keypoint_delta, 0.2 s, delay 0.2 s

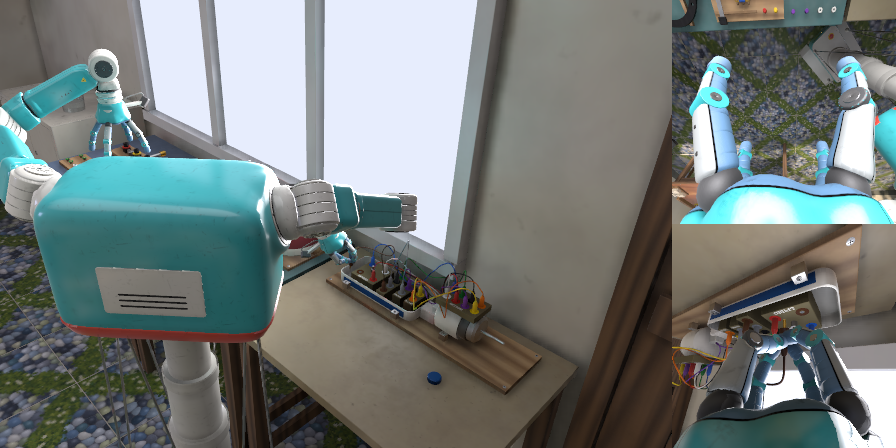R 53 920 1374, 54 83 13, 37 -37 85, 1, tips 0 -2 118, 6 0 121, 0 13 122, -11 0 122. L -557 572 1368, 0 100 1, 100 0 -5, 126, tips 0 73 123, 73 0 123, 0 -73 123, -73 0 123. Base. Camera 1046, 1 50 87, 100 -2 0

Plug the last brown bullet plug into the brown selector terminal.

R516535532520485513518485503t500522479i464500460m500461461r539500460 L500500500
